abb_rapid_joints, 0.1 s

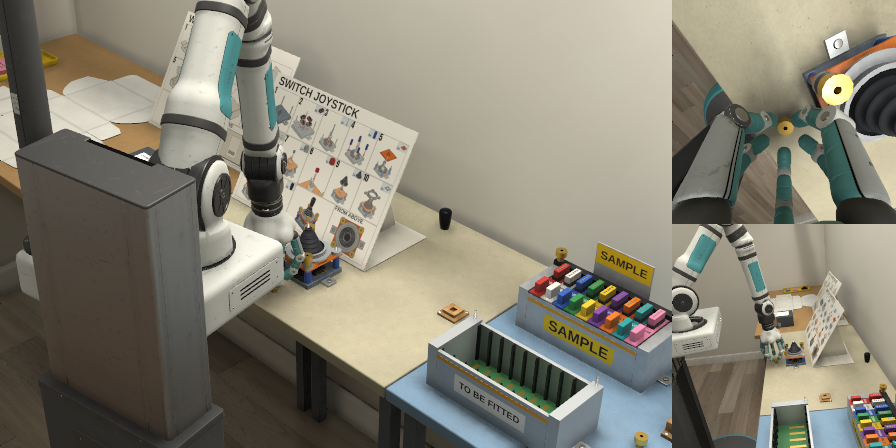R joints -19 33 138 -8 6 117, 383 105 844, 5 0 -100, -1 -100 0, 38, tips 0 -27 146, 26 -8 146, 16 22 147, -16 22 146, -25 -9 147. Torso joints 746. Base. Camera -980 -1042 2034, 69 50 -52, 59 -81 0
MoveAbsJ [-18.5,32.9,138.1,-8.3,6.3,117.1], vmax, fine, tool0;
g_MoveTo 37.6;
Set_thumb [0.0,-26.6,146.3];
Set_index [25.9,-8.3,146.4];
Set_middle [15.6,21.9,146.8];
Set_ring [-15.6,22.0,146.1];
Set_little [-25.4,-8.6,146.8];
Set_torso [746.0];
Set_base [0.0,0.0,0.0];

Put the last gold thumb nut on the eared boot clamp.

MoveAbsJ [-18.5,33.4,137.8,-8.4,6.1,117.2], vmax, fine, tool0;
g_MoveTo 36.7;
Set_thumb [0.0,-25.2,146.3];
Set_index [24.5,-7.7,146.4];
Set_middle [15.4,21.3,146.8];
Set_ring [-15.6,21.6,146.1];
Set_little [-24.0,-8.1,146.8];
Set_base [-0.2,0.1,0.0];
